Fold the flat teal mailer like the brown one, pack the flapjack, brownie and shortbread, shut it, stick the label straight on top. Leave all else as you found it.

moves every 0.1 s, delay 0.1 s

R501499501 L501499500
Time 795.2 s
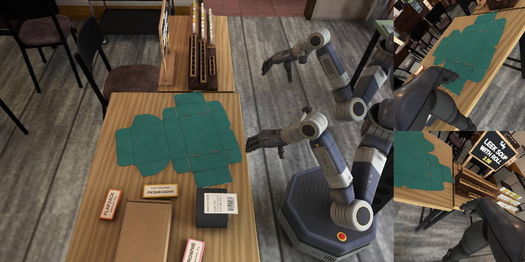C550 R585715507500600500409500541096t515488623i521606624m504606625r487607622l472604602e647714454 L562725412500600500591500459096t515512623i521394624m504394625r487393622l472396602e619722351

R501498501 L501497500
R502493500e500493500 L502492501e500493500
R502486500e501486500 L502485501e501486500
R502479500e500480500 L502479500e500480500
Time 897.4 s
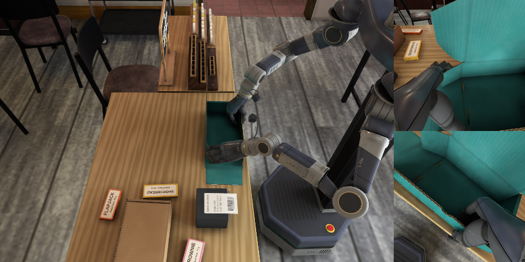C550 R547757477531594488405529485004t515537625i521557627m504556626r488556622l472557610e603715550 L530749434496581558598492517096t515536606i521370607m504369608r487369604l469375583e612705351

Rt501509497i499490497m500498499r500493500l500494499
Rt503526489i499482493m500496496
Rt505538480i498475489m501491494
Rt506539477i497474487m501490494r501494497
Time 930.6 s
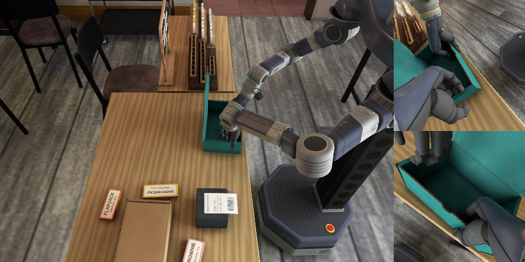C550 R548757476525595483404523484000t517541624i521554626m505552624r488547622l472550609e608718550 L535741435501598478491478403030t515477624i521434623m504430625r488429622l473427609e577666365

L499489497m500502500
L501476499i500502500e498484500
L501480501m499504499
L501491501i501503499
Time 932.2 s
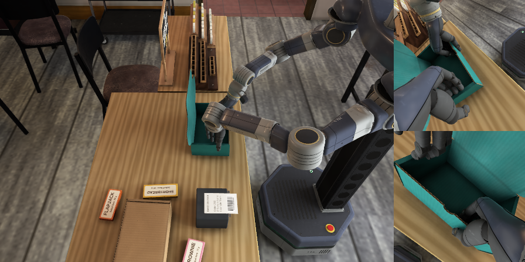C550 R531755471529595487405527486000t517541624i521554626m504551624r488548622l472550609e589710543 L517737429501597476491476403033t515477624i521430625m504430625r488429622l473427609e572666374

R496505498
R501504500
hold
hold
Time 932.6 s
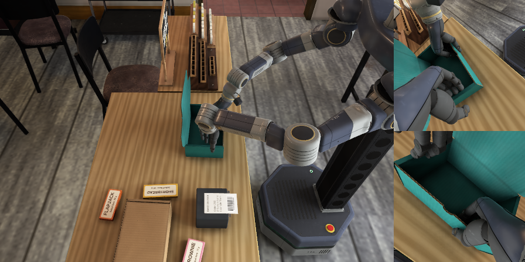C550 R528757470528595487405527486000t517540624i521554626m504552624r488548622l472550609e589710542 L515737428501597476490476403033t515477624i521430625m504430625r488429622l473427609e572667375

hold
L500492500t500496500i500504500m500504500r500504500l500504500
L501483500500499500500
L501474500501496500500
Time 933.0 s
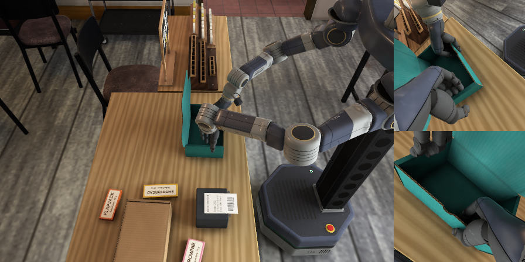C550 R528757470528595487405526486000t517540624i521554626m504551624r488548622l472550609e589710542 L515735428501597476491476403029t516475624i521432625m504432625r488431622l473429609e572665374

L501470500503493500500t500492498i499504499m500502499e503486492
L501472500505490500500t499499500i499500500m500501500e507486488
L500476500507486501500t500495499i500503499m500502499
L500479500508484501500t500503501i500499500m500499500
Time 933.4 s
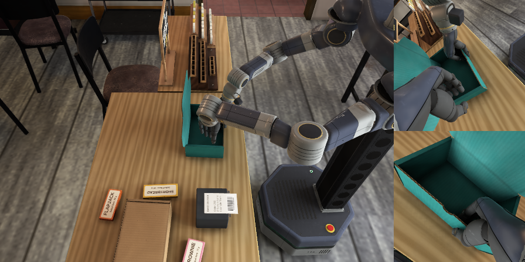C550 R528757470528595487405526486000t517540624i521554626m504552624r488548622l472550609e589710542 L515723428503598482503482402021t515470623i520435625m504434625r488433622l473431609e575659369

L500480500508483500500
L500481500508482500500i500498501m500499501
L500481500508483501500e511494484
L500480500508483501500e513491484
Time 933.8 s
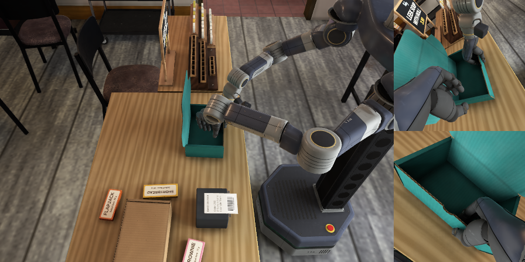C550 R528757470528595487405526486000t517540624i521554626m504552624r488548622l472550609e589710542 L514715429506600495529494405024t515472624i521434625m504433625r488433622l473431609e580657361

L501481500509482501500
Rm500493496r501494497 L501481501509483500500
L500480500508483501500
L501481500508483501500
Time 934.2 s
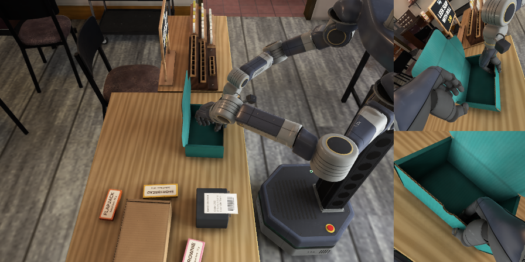C550 R528757470528595487405526486000t517540624i521554626m504551624r488548622l472550609e589711542 L514706429504599509553506416024t515473624i521434625m504434625r488433622l473431609e586653354

Rm501494497r501495497 L501481501508483500500e511486491
L499481502507483500500e510481494
L496482504507483501500
L490483508506483502500e501487503
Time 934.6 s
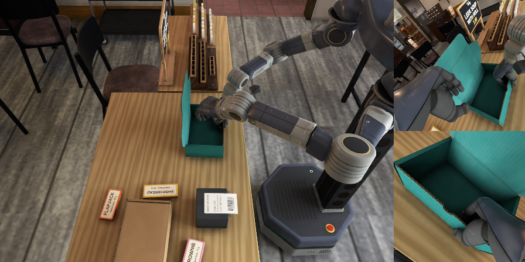C550 R528757470528595487405527486000t517541624i521554626m504552624r488548622l472550609e589710542 L513699430500598520571514431024t515473624i521434625m504434625r488433622l473431609e590648351

L484483513505483503500e494490509
Rt503537478m500493496 L480484517505482503500e489493513
L477484517504481503500e486493517
L476484518504481503500e484494520
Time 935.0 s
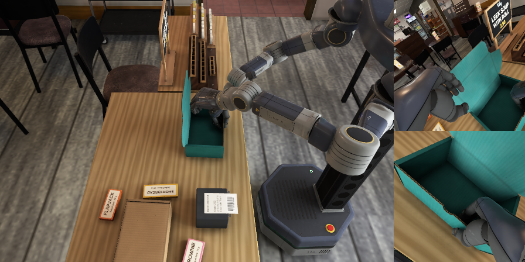C550 R528757470528595487405527486000t516540624i521554626m504552624r488548622l472550609e589710542 L505691436488596527587523457024t515473624i521434625m504434625r488433622l473431609e587642356

L477484518504482503500e484491523
Rm501494497 L478485518504482503500e485487526
L479486516504483503500
L484489512503488503500
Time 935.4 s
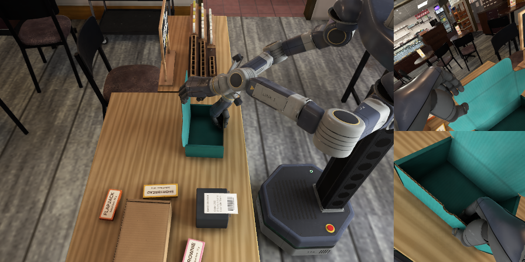C550 R528757470528595487405527486000t516540624i521554626m504552623r488548622l472550609e589710542 L495685443478594528594528480024t515473624i521434625m504434625r488433622l473431609e582638364

L490493508502492502500
L496496503
Rm500493496 L500498500
hold
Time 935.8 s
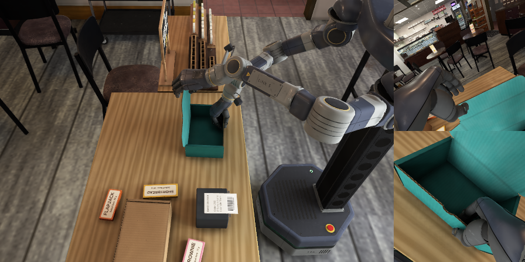C550 R528757471528595487405527486000t517540624i521554626m505552624r488548622l472550609e589710542 L489682447472592527595531494024t515473624i521434625m504434625r488433622l473431609e579636370

hold
L501510501
Rm500494497 L501521501
L501526501e495511502
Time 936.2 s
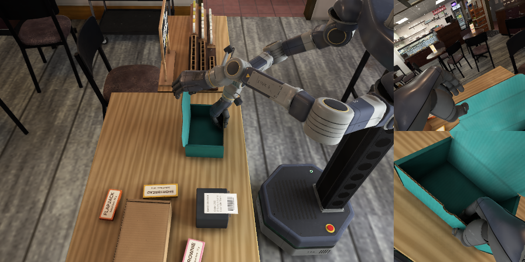C550 R528757471528595487405527486000t516540624i521554626m504551623r488548622l472550609e589710542 L489686447472592527595531493024t515473624i521434625m504434625r488433622l473431609e578639370

L500524501e495510503
Rm501496498 L501514501
hold
hold
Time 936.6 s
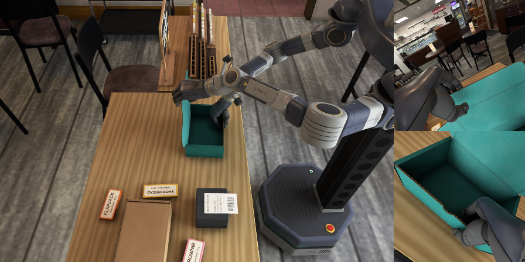C550 R528757471528595487405527486000t516541624i521554626m504552623r488548622l472550609e589710542 L489693447472592527595531494024t515473624i521434625m504434625r488433622l473431609e577641370

Lt500497500i500505500m500504500r500505500l500504500
Rm501494497 Lt500496500m500505500r500506500l500505500
Lt500496500i500506500m500505500r500506500l500505500
Lt500497500i500506500m500505500r500506500l500506500
Lt500497501i500506500m500505500r500506500l500506500
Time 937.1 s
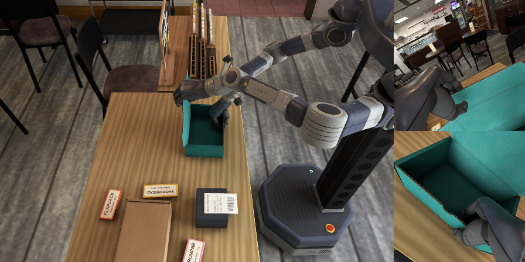C550 R528757471528595487405527486000t517540624i521554626m504552623r488548622l472550609e589710542 L489693447472592527595531494015t515469624i521439626m504439625r488439622l473436609e577641370

Lt500497501i500506500m500506500r500506500l500506500
Lt499496500i500507500m500506500r500506500l500506500
Lt499494500m500506500l500506500
Lt500494500r500503499
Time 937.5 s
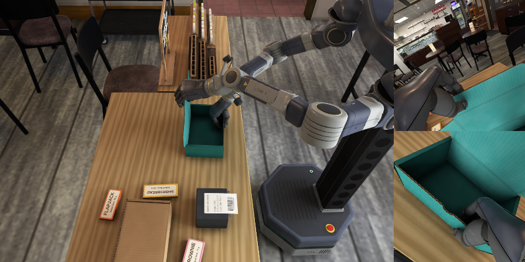C550 R528757471528595487405527486000t517541624i521554626m504552623r488548622l472550609e589710542 L489693447472592527595531494005t515466625i521445626m504445626r488446622l472443610e577641370

Lt500498499i500505498m500501499r500504499l500505500
Lt501492496i500508497m500501498r500505500l500505500
Lt502485494i499510496m501503498r500502499
Lt502481493i499510496m501504498r500502499l501502499
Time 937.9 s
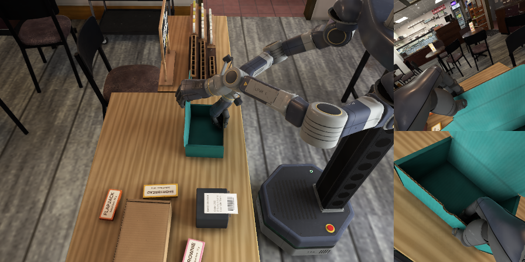C550 R528757471528595487405527486000t517540624i521554626m504552623r488548622l472550609e589710542 L489693447472592527595531493000t515464624i521449626m504449624r487451622l472450610e577641370

Lr501503499
L502500500500499501500r501502499
L508501499501499507500r501503499
L515503499501500513500
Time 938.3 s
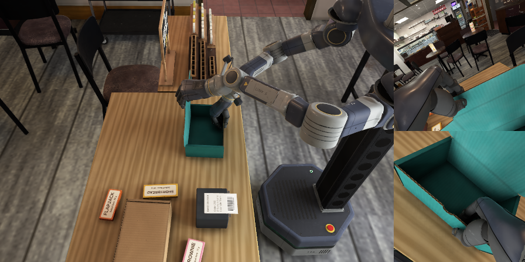C550 R528757471528595487405527486000t517540624i521554626m504552623r488548622l472550609e589710542 L490693447468591527593535494000t515463624i522449626m505449624r488450622l472450609e578642369

L518504499501500516500
L517506499501500516500e504533483
L514508499502500516500e504542485
Re498498499 L510511499502500517500e504548489
